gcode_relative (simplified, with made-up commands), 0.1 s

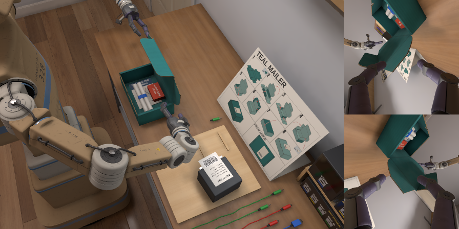R 489 -283 913, 21 88 -42, -59 46 67, 62, tips 0 -39 146, 0 39 147. L 535 143 914, 14 -92 -37, 63 37 -68, 61, tips 0 39 146, 0 -38 146. Base. Camera 224 -897 1910, 21 50 -84, 91 -40 -1

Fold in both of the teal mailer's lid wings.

T1 G91 G1 X7.3 Y0.3 Z0.4 A0.4 B0.4 C0.9 S62.0
T2 G91 G1 X-0.4 Y0.8 Z0.1 A0.0 B0.0 C0.0 S61.3
